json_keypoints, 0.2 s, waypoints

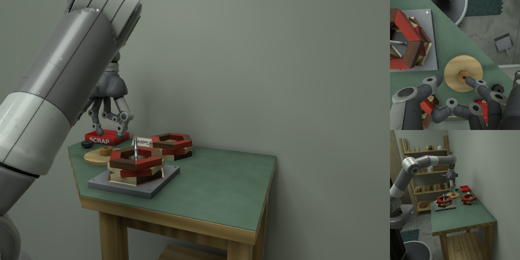R 518 311 100, -7 -2 -100, -23 97 0, 52, tips 0 -41 176, 30 126 155, 0 34 178, -30 -25 119. Camera -17 -447 336, 76 60 -25, 62 -78 1
{"arm": {"points": [526.0, 313.6, 220.0, 525.8, 276.2, 100.4, 509.4, 346.7, 100.2], "thumb": [0.0, -41.2, 175.9], "index": [30.3, 126.5, 155.2], "middle": [0.0, 34.4, 177.9], "ring": [-30.3, -25.5, 119.2]}}

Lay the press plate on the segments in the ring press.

{"arm": {"points": [524.0, 341.0, 195.5, 534.5, 306.4, 75.5, 510.6, 374.8, 75.6], "thumb": [0.0, -41.6, 176.0], "index": [30.3, 126.6, 155.8], "middle": [0.0, 34.8, 178.0], "ring": [-30.3, -25.2, 119.3]}}
